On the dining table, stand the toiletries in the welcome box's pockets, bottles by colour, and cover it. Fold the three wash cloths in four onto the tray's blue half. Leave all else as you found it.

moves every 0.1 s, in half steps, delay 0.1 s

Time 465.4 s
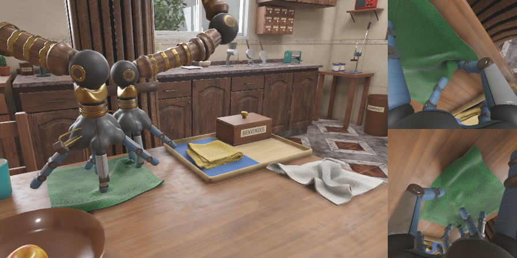C518 R441580406493599514458485589061t500459679i646500657m500540678r354500658e353473428 L452590455504600502451500587044t500532678i646500657m499468678r355500658e529485512

Lt500501501
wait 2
Lt500504501m501495501
L501504504t500505501
Lm501494501
Lt500506501
Lt500508501m501492501
Lt500509502m501492502
L498504506m501492502
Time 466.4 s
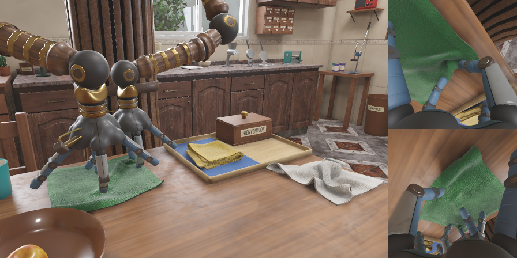C518 R441580406493599514458485589061t500459679i646500657m500540678r354500658e353473428 L452590455504600502451500587049t500535678i646500657m500466678r355500658e529485512

Lt500506502m501493502
Lt500508502m500491502
Lt500509502m500491502
Lt500511501m500489502
Lm500490502
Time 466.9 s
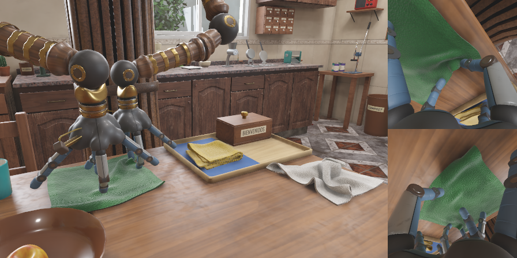C518 R441580406493599514458485589061t500459679i646500657m500540678r354500658e353473428 L452590456504600502451500587061t500540679i646500657m500460679r355500658e529485513

L500506506t500510501m500488501
L500504506t500508501
Lt500509501m500488501
L501504504m500490501
L500506506t500508501m500489501
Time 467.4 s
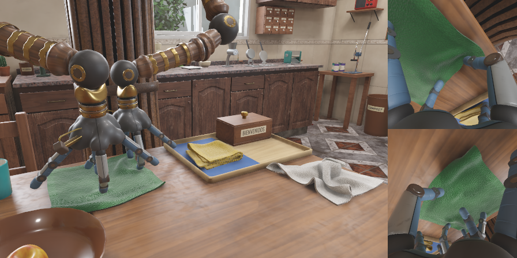C518 R441580406493599514458485589061t500459679i646500657m500540678r354500658e353473428 L452590456504600502451500587079t500550679i646500657m500451679r355500658e529485513

Lt500504500m500495500
L501504504t500495499i497500503m500507499r501500501
Lt500489498i493500506m500516497r505500504
L501504504t500486497i492500506m500519495r509500507
Li492500506m500515496r509500507
